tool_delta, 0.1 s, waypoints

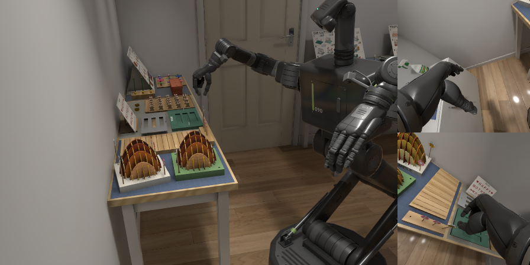R -10 430 1433, -5 100 -1, -100 -5 -6, 4, tips 15 33 125, 16 60 125, 7 43 74, -10 40 66, -22 39 59. L 342 398 712, 0 100 0, 87 0 49, 96, tips 15 12 123, 21 -106 124, 4 -106 125, -13 -107 122, -28 -104 102. Base. Camera 629, -2 40 92, 100 5 0

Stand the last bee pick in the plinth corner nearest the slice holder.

R494496541500500500501t500500500i499501500m500500499r500500500l501500499 L500500500500500500500 B500500500
